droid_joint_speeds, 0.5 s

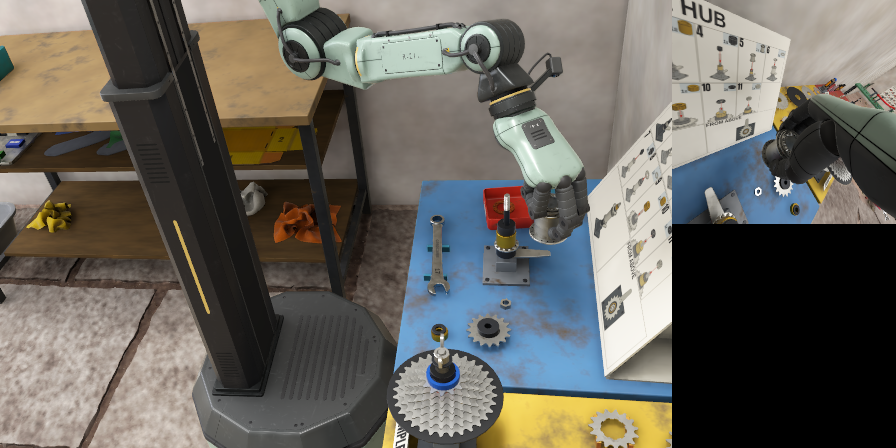R joints 30 19 86 -19 -73 30, 600 -357 1010, 1 -1 -100, 50 -87 2, 34, tips 20 28 149, 31 81 150, 8 82 150, -14 52 68. Torso joints 839. Base. Camera 491 -1179 1679, -20 76 -62, 98 14 -14

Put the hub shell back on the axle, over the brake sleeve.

[0.04, -0.36, 0.60, 0.53, -0.09, -0.87, 0.83, 0.000, 0.000, 0.000, 0.000, 0.000, 0.000, 0.000, 0.000, 0.000, 0.000, 0.000, 0.000, 0.000, 0.000, 0.000, 0.000]
